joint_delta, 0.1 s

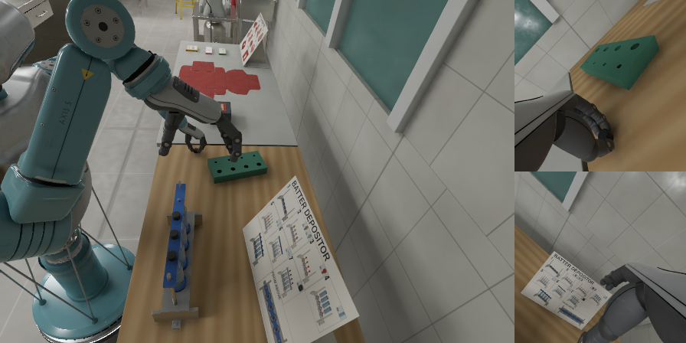R joints 120 31 -50 73 66 -114 32, 553 -250 542, 0 0 -100, 100 0 0, 96, tips 15 -12 123, 21 106 124, 4 106 125. L joints 84 74 -109 108 34 -37 68, 485 381 22, 0 0 -100, -100 -2 0, 14, tips 15 -33 124, 24 -60 126, 6 -62 126. Torso joints 265. Base. Camera 584 -625 856, 14 71 -69, 99 -10 11

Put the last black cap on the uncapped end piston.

L517513505517526486476486t501490497i499504499m500505498 B500500500
